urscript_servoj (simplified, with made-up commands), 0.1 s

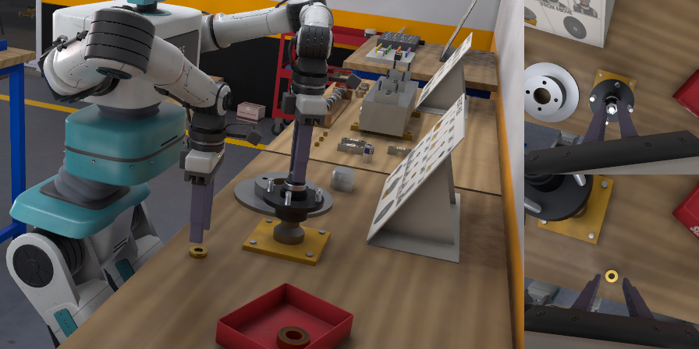R joints 121 44 -127 139 -86 65 77, 292 -175 54, 0 0 -100, 18 -98 0, 52. L joints 109 6 -98 84 -71 86 103, 433 -35 155, 0 0 -100, 45 -89 0, 23. Torso joints 307. Base. Camera 733 -1310 625, -26 90 -35, 94 31 10
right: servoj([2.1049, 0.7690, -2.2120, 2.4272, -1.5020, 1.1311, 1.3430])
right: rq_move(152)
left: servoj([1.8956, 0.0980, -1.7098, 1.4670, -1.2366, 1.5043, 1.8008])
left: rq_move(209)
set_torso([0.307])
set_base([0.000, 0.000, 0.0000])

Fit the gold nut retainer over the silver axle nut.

right: servoj([2.0029, 0.7699, -2.2103, 2.4176, -1.6091, 1.1291, 1.3801])
left: servoj([1.8703, 0.0980, -1.6744, 1.4670, -1.2659, 1.5327, 1.4293])
left: rq_move(231)
set_torso([0.306])
set_base([0.000, 0.000, 0.0001])
